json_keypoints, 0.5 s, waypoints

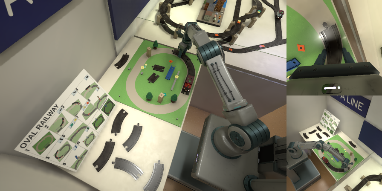R 460 -564 824, 0 0 -100, -37 -93 0, 51. Base. Camera 398 340 1617, 20 -47 -86, -91 -42 2
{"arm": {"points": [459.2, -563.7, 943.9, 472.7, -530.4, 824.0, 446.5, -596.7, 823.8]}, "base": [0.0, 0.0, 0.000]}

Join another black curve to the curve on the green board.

{"arm": {"points": [458.3, -561.5, 939.9, 470.3, -532.7, 819.9, 447.2, -590.6, 819.9]}, "base": [0.0, 0.1, 0.000]}
